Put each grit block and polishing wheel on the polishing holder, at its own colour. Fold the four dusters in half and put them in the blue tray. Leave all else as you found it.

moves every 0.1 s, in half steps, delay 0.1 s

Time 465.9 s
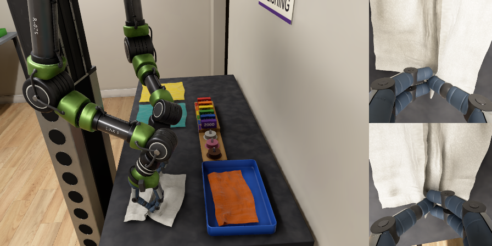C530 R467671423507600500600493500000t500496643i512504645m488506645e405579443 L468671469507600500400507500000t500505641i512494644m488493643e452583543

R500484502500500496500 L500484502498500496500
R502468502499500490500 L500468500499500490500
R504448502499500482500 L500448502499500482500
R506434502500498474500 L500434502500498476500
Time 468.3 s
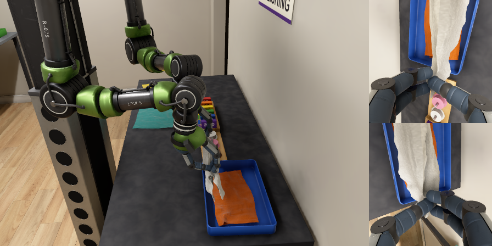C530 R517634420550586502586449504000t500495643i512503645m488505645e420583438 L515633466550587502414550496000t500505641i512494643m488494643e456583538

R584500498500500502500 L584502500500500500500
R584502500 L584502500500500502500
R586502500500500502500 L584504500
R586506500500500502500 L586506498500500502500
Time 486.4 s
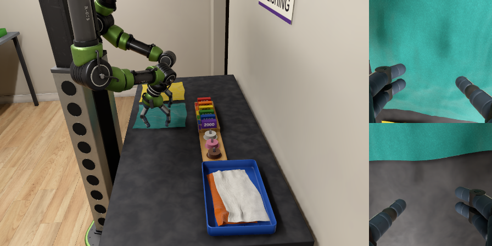C530 R462668546509600500600491501067t500457645i512542647m488541646e423583484 L462668593509600499400509499068t500544646i512458647m488458647e401569607

B491539499
L500498494502500500500 B493530500
B495519500
B498508500
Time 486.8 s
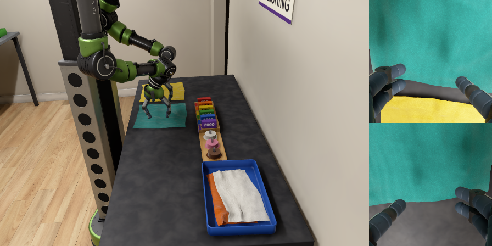C530 R461668566509600499600491501067t500457645i512542647m488541646e422583503 L462669613509600499400509499068t500544646i512458647m488458647e400569628

hold
hold
R500512496500500504500 L500510494500500504500 B500500500
R502522500499500508500 L498520496499500508500
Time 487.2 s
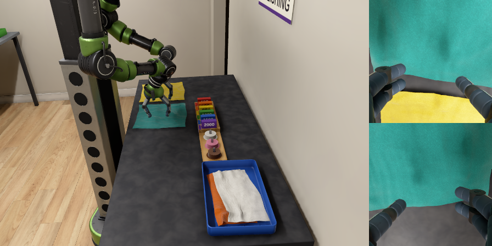C530 R461668565509600500600491501067t500457645i512542647m488541646e422583504 L462668612509600500400509500068t500544646i512458647m488458647e401569628

R502532500501500510500 L498530498499500510500
R502534500501500510500 L498532498501500510500
R500536496501500508500 L496534496501498510500
R500534494499500508500 L499532492
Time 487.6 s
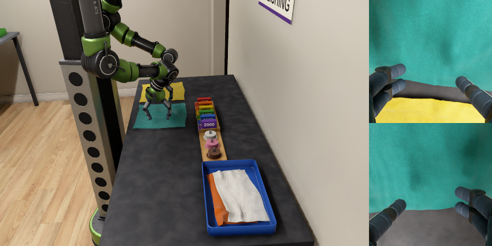C530 R462673566504600500600496501067t500457645i512542647m488541646e424583507 L461673612504600500400504499068t500544646i512458647m488458647e406572628

R500530496 L498528494
R500524498 L498522496500500502500
R500516498 L498514498
L498508500
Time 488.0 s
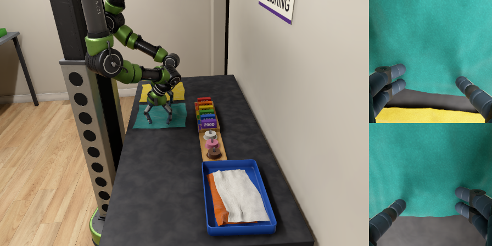C530 R462678565501600500600499501067t500457645i512542647m488541646e426583509 L461677612501600501400501499068t500544646i512458647m488458647e408573627

R500502500
hold
hold
R498500500 L500500500
R498504502502498500500 L500504502
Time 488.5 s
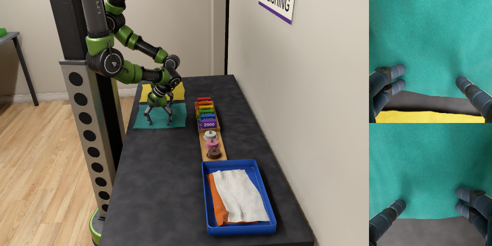C530 R462679565501600500600499501067t500457645i512542647m488541646e427583510 L461678612501600500400501499068t500544646i512458647m488458647e409574627

R498510504 L500510504
R498514504 L500512504
R498512502 L500512502
R498512502 L500510502t500499500
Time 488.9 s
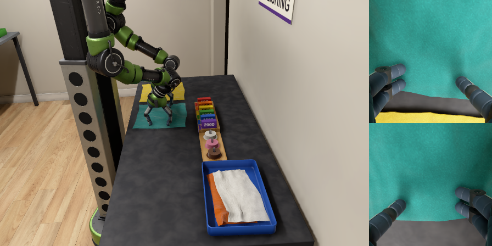C530 R461679566501600500600499502067t500457645i512542647m488542646e427583510 L461679612501600500400501499068t500544645i512458647m488458647e409574626

R498510502 Li500499500m500499500
R500506502 L500508502
Rt500499501 L500506502
Rm500500501
Lt500498500
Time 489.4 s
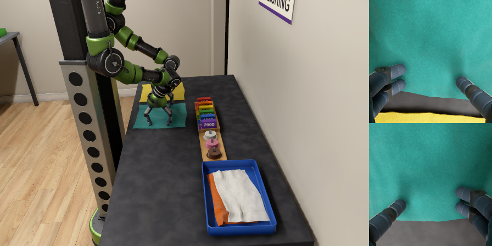C530 R461679566500600500600500502067t500458646i512542647m488542646e427583510 L461680612501600500400501499068t500544645i512458646m488458646e409574626

Rt500498500
R498506502
Lt500498501
hold
Rt500503500i500498500m500498500 Lt500495500i500503500m500503500
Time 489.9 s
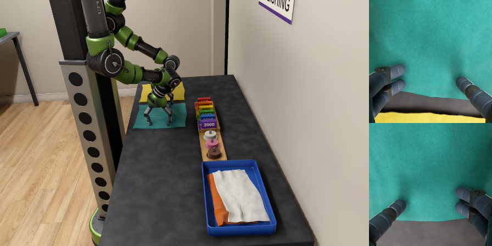C530 R461679566501600500600499502067t500457645i512542647m488542647e427583510 L461679612501600500400501499068t500543645i512458646m488458646e409574626

Rt500509499i500493499m500493499 L500506502t500488499i500509500m500509500
R500504502t500515498i500488499m500488499 Lt500480497i500515499m500515499
Rt500516498i500487499m500487499 L500504502t500477496i500517498m500517498
R500504500t500521496i500484498m500482498 Lt500477495i500520497m500521497
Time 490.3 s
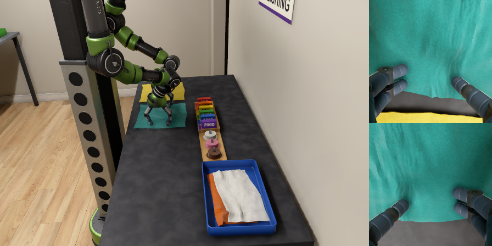C530 R462680566501600501600499502050t500468644i512533646m488537646e427583510 L461680612501600500400501499045t500528644i512467646m488466646e409574626

Rt500512498i500489498m500486498 Lt500487497
R496504498500500500500t500490502i500506501m500501501 L494504500t500517504i500489502m500492502
R498500500t500483504i500512502m500509502 L498500500500500500500i500485503m500484503
Rt500484503m500512502 Lt500520504i500484503m500480503
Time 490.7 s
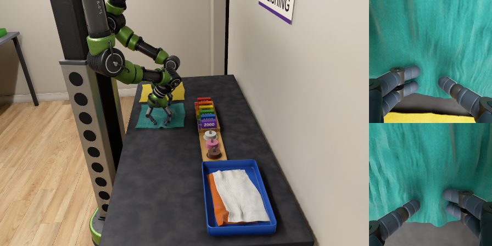C530 R462680566501600501600499502042t500471644i512530646m488530646e427583510 L461680612501600500400501499038t500527644i512471646m488471646e409574626

Rt500488502i500509501m500512502 Lt500515501i500487501m500483501
Rt500490501i500504500m500509500 Lt500512500i500491500m500486500
Rt500490501i500501500 Lt500512501i500492500
Rm500507500
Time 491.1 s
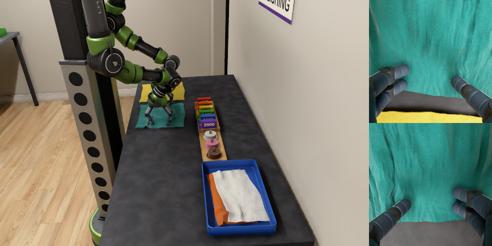C530 R462679566501600501600499502056t500464645i512538647m488538647e427583510 L461679612501600500400501499060t500538645i512463647m488460646e409574626

Rt500491500 Lt500506501m500494501
Rt500495500i500499500m500504500 Lm500498501
Rt500502500i500496500m500496500 Lt500504500i500499500m500501500
R496504498t500504500 Lt500503500m500502500
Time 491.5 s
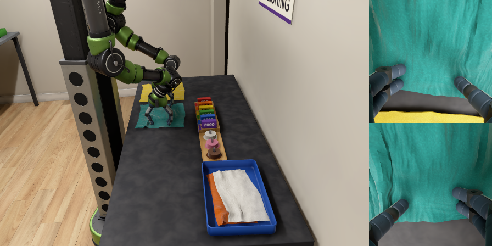C530 R462679566501600501600499502061t500461645i512537647m488543647e427583511 L462679612501600500400501499067t500541646i512458647m488456647e409574626

R496506498t500504500i500496500m500495500 Lt500502500i500503500m500503500
Li500504500m500504500
Lt500501501i500505500m500506501
Rt500501500i500499500m500499500 Lm500507500
Rt500513498i500490498m500490499 L496506500t500500501i500504500m500508500
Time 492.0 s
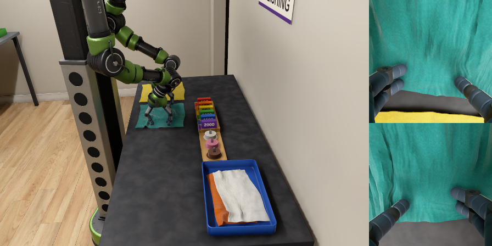C530 R462679566501600501600499502059t500462645i512535647m488542647e427583511 L462679612501600500400501499066t500542646i512461647m488456647e409574626

Rt500524494i500481496m500481497 Lt500499500i500502500m500508500
Rt500532489i500475493m500474495 Lt500499500m500508500
Rt500525491i500480494m500475495 L498506500t500499500i500499500
Rt500483505i500513503m500502502 L498504500t500498500m500508500
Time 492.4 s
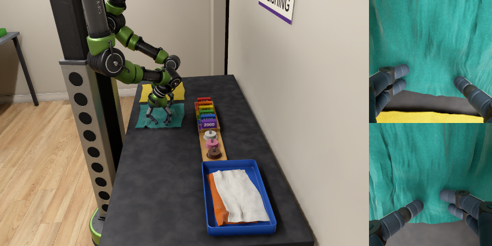C530 R462680566501600500600499502010t500491637i512514641m488522643e427583511 L462679612501600500400501499063t500541646i512463647m488459647e409574626

R500500500 L500500500m500509499
Rm500515504 Lt500497500
Rt500487502i500512502m500515503 Lt500497500m500507499
Rt500491501i500508501m500512502 Lt500497500
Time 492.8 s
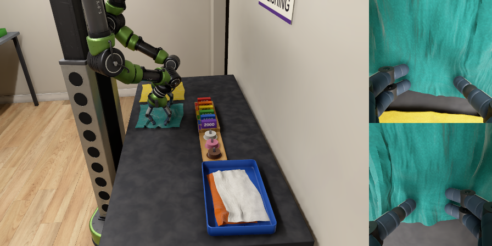C530 R462680566501600501600499502041t500471645i512529646m488527646e427583511 L461679612501600500400501499059t500540646i512462647m488467646e409574626

Rt500492501i500507501m500512501 Lt500497500m500497501
Rt500492501i500506501m500512501 Lm500495501
Rt500492501m500512501 Lt500497500
R498504498t500492501i500505501m500510501 Lm500496500
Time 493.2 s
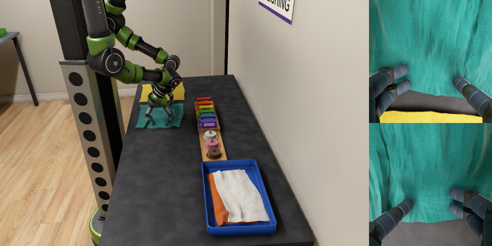C530 R462680566501600501600499502048t500468645i512533646m488534646e427583511 L461679612501600500400501499058t500539646i512462647m488465647e409574626

Rt500491501 Lm500496500
Rm500506501
Rt500491501 Lt500498499m500497500
Rm500503501
Rm500502501 Lt500499499
Rm500501501 Li500501500m500499500
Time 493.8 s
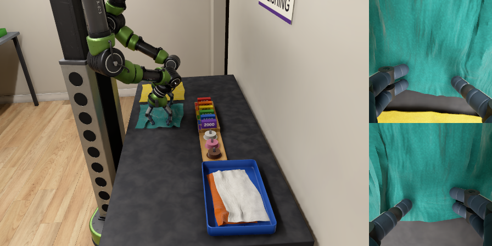C530 R462679566502600501600498502053t500466645i512535647m488537647e427583510 L462679612501600500400501499057t500536645i512462647m488462647e409574626

Ri500503500 L498502500t500502501
R496504498i500502500m500500501 L498504500
L498506500m500499500
Ri500499500m500499501
Ri500497500 Lm500499500
Rm500498500 L498504500t500502500m500499500
Rt500495501 Lm500499500
Rm500497500 Lm500500501
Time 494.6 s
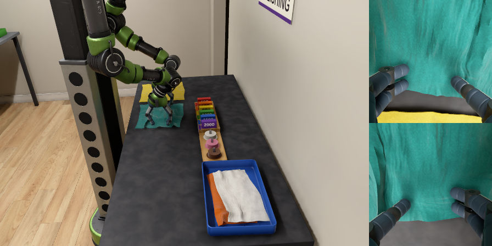C530 R462679566502600501600498502054t500464646i512534647m488536647e427583510 L462679612501600500400501499057t500537645i512463647m488463646e410574626

Rt500496501 Lt500503500m500500501
R496502498m500497500
Rm500496499
R496504498t500497500 Lt500502501m500499500
hold
R496504498t500498500
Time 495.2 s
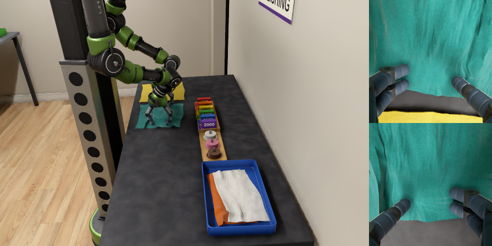C530 R462679566501600501600499502052t500464646i512534647m488532646e427583511 L462679612501600500400501499057t500537645i512463647m488463647e409574626

Rm500501500 Lt500503501
hold
Rt500499500
Ri500499499 L496502500
R496504498i500498499 L496504500t500504500
Rt500499500
Rt500499500i500499500
R498504498
Rt500499500
Ri500501500
Rm500500501
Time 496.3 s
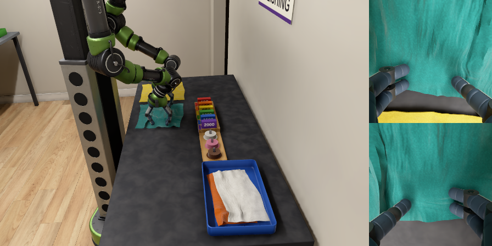C530 R462679566501600501600499502051t500465646i512533646m488533647e427583511 L462679612501600500400501499057t500538645i512463647m488463647e410574626

Rt500500501
hold
Lt500505501
Li500499500
Rt500501500
Lt500505500
hold
R498504498 Li500501500
Li500501500
L496504500
Rt500501499
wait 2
R498502498
hold
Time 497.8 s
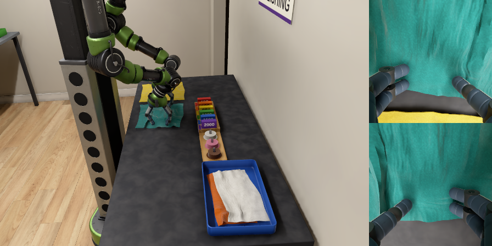C530 R462679566502600500600498502050t500466645i512533646m488533647e427583510 L462679612501600500400501499058t500538645i512463647m488463647e410574626

R498504498 Lt500504501
Rt500499501
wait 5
Lt500504500
R498502498m500501500
Li500499500
R502504498 L498504500i500500499
R506504498 Lt500503501i500500499
R512504499 L502504500i500501500
R516504497t500499500 L504504500i500500501m500498500
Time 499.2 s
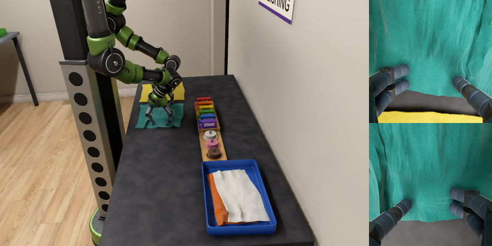C530 R462679566501600501600499502050t500465646i512533646m488533646e428583511 L462679612501600500400501499058t500539645i512463646m488463646e410574626

R522504498 L506504500
R526504498 L508504501t500502500
R528502500t500504500 L508504501
R528502500i500500501m500504501 L510504501t500498499i500502499m500502500
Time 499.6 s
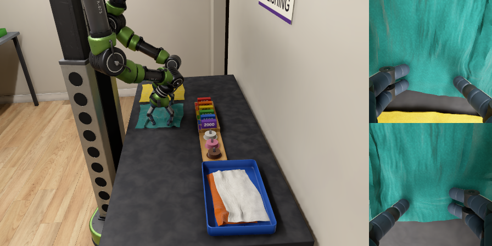C530 R465680566500600500600500502053t500462646i512533646m488531646e430583513 L463679612500600500400500499061t500541646i512464647m488463646e411575625

R524502500t500505500m500505501 L510504501t500492499i500504499m500505500
R520504499t500505499 L510504501t500486498i500508499m500509499
Rt500505499m500506501 Lt500485498i500508499m500509499
R510504501 Lt500490498
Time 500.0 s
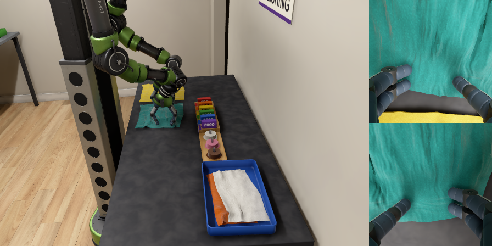C530 R469680566501600501600499502048t500466645i512531646m488531646e431583514 L464680613501600500400501499049t500535645i512469646m488467646e411575625

Rt500501500i500504500m500507501 Lt500495500i500504500m500506500
Rt500499500i500505500m500508501
Rt500498501i500506501 Lt500500501
Ri500505501m500508502
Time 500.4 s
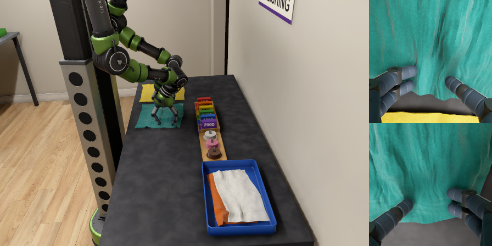C530 R469680566501600500600499502047t500467645i512532646m488531646e431583514 L465680613501600500400501499038t500528644i512474646m488471646e411575625

Rt500498501i500504501m500508502 Lt500501501i500500501
Lm500501501
R502500498 L498500500
R502494498i500502500 L498494500t500502500i500498500m500499500
R500488498t500491500i500509500m500515500 L498488500t500507500i500492500m500494500
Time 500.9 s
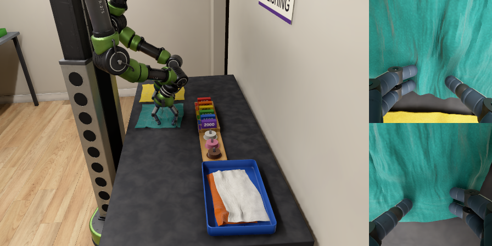C530 R469679566501600500600499502052t500466646i512535647m488534647e431583514 L464679613501600500400501499039t500529645i512474647m488472647e411575625

R496484500t500490500m500517500 L498484500t500514501i500484500m500486500
R486484499t500492500i500506500m500507499 L496482498i500486500
R476486498m500499499 L490486499
R466490498m500495500 L488490499
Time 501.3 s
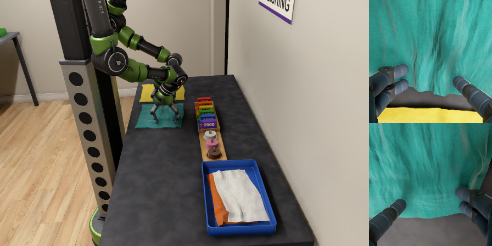C530 R468677566501600501600499502070t500457646i512542647m488546647e429583512 L464677613501600500400501499065t500542646i512460647m488460647e410574625

R460496497500502500500m500496500 L486496499500502500500
R458502497 L486502497
R462504497 L488506497
R470506498 L490506499500500502500
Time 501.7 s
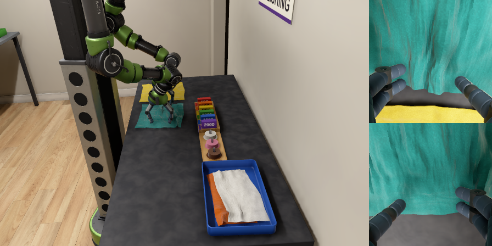C530 R461677566501600500600499501069t500457646i512542647m488543647e426583509 L462677612501600500400501500067t500543646i512458646m488459647e408573626

R482504499
hold
hold
hold
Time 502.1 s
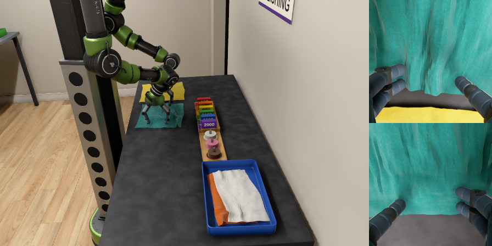C530 R459677566501600500600499501069t500457646i512542647m488543647e425583508 L461677612500600500400500500067t500543646i512458646m488459647e408573626

hold
R506504500498502500500 L500504498
R512510501 L502510498500502498500
R512514501 L504516498
R506516500 L502516498
R502516500 L502516498
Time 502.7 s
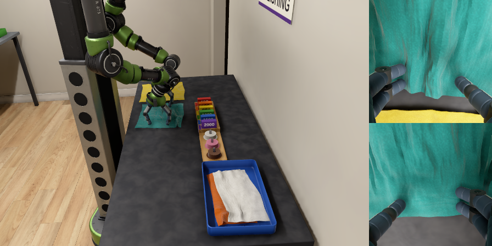C530 R461679566501600500600499500069t500457646i512542647m488543647e426583509 L462679612501600500400501500067t500543646i512458646m488459647e409574626

R500514500 L500514500
R500514500t500501500 Lt500501500
R500510500 L498510500m500499500
R500508500t500501500m500499500 L498506500
